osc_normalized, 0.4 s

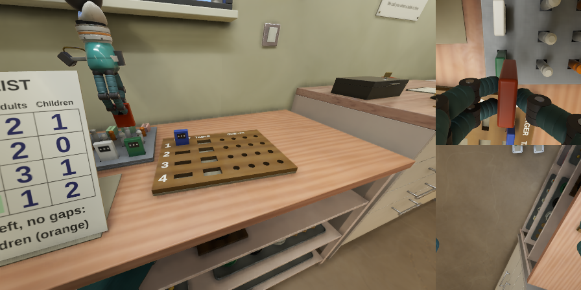R 318 -192 1294, 0 0 -100, 0 100 0, 126, tips 0 -75 146, 12 74 147, -12 74 147. L 256 540 947, 1 -1 -100, 49 87 0, 11, tips 0 13 145, 12 -14 146, -12 -14 146. Base. Head 46 30. Camera 171 65 1061, 60 62 -51, 72 -70 0

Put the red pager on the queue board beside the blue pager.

[0.000, 0.000, 0.000, 0.000, 0.000, 0.000, -1.00, 0.000, 0.000, 0.000, 0.000, 0.000, 0.000, 0.000, 0.000, 0.000, 0.410, -0.382, -0.085, -0.006, 0.002, -0.040, 1.00, 0.000, 0.000, 0.000, 0.000, 0.000, 0.000, 0.000, 0.000, 0.000, 0.000, 0.000, 0.000, 0.000, 0.000]
